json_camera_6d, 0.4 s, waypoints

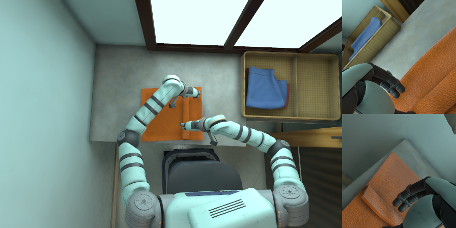R 88 67 1203, -5 11 99, -99 -11 -4, 35, tips 13 14 105, 18 62 105, 4 62 105. L 92 -87 1221, -5 12 99, -100 3 -5, 33, tips 13 -16 104, 17 -61 105, 4 -62 105. Base. Camera 1989, 0 -11 -99
{"right": {"position": [0.088, 0.067, 1.203], "rotation": [-0.105, 0.988, -0.114, -0.993, -0.109, -0.036], "gripper": 0.035, "thumb": [0.013, 0.014, 0.105], "index": [0.018, 0.062, 0.105], "middle": [0.004, 0.062, 0.105]}, "left": {"position": [0.092, -0.087, 1.221], "rotation": [0.041, 0.993, -0.115, -0.998, 0.035, -0.052], "gripper": 0.033, "thumb": [0.013, -0.016, 0.104], "index": [0.017, -0.061, 0.105], "middle": [0.004, -0.062, 0.105]}, "base": [0.000, 0.000, 0.000]}

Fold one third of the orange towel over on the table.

{"right": {"position": [0.097, 0.066, 1.204], "rotation": [-0.105, 0.988, -0.115, -0.993, -0.110, -0.036], "gripper": 0.020, "thumb": [0.013, 0.022, 0.105], "index": [0.018, 0.052, 0.106], "middle": [0.004, 0.054, 0.105]}, "left": {"position": [0.100, -0.085, 1.221], "rotation": [0.040, 0.993, -0.115, -0.998, 0.035, -0.051], "gripper": 0.020, "thumb": [0.013, -0.022, 0.104], "index": [0.018, -0.053, 0.105], "middle": [0.004, -0.053, 0.105]}, "base": [0.000, 0.000, 0.000]}
